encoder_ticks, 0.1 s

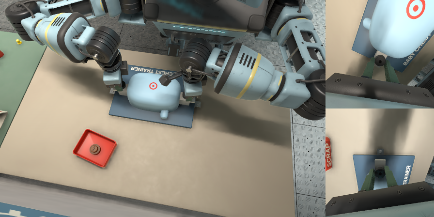R joints 126 63 -76 139 102 -100 -26, 356 -249 76, 1 -1 -100, -97 -23 0, 28. L joints 133 13 -85 118 101 -92 29, 355 -5 75, 1 0 -100, -97 -23 -1, 28. Torso joints 299. Base. Camera 692 -25 741, -37 -8 -92, -17 99 -2
3485,2765,1179,3628,3212,914,1748,28,3562,2196,1079,3392,3195,999,2379,28,299,0,0,2048

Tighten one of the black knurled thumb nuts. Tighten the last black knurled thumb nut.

3517,2774,1147,3634,3221,932,2063,18,3543,2193,1097,3385,3184,974,2059,18,298,0,0,2048
